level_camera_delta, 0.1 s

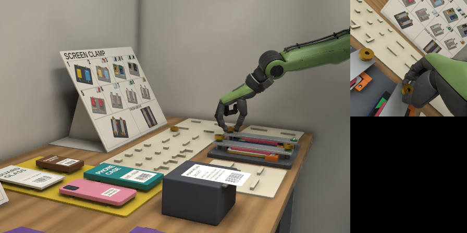R 179 293 1292, 1 100 9, -96 -2 27, 17, tips 11 31 124, 25 61 125, 6 64 125, -10 41 59. Base. Camera 345, 1 20 98, 100 -4 0

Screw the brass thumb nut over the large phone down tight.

R499500502490515503484t509537482i496484493m499482491r500501498 B500500500
